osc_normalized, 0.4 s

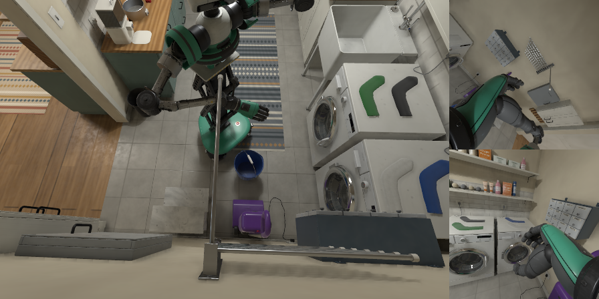R 444 -116 1217, 22 60 -77, 91 17 39, 54, tips 15 12 124, 21 81 125, 4 82 125, -12 82 122, -27 84 109. L 319 93 1691, -21 -97 -12, -94 17 30, 96, tips 15 12 123, 21 -106 124, 4 -106 125, -13 -107 122, -28 -104 102. Camera 737 -615 2107, -28 23 -93, 68 73 -2

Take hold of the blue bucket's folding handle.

[0.106, 0.098, -0.592, -0.105, -0.249, 0.172, -0.13, 0.000, 0.000, 0.000, 0.000, 0.000, 0.000, 0.000, 0.000, 0.000, 0.000, 0.000, 0.000, 0.000, 0.000, 0.000, 0.000, 0.000, 0.000, 0.000, 0.000, 0.000, -1.00, 0.000, 0.000, 0.000, 0.000, 0.000, 0.000, 0.000, 0.000, 0.000, 0.000, 0.000, 0.000, 0.000, 0.000, 0.000]
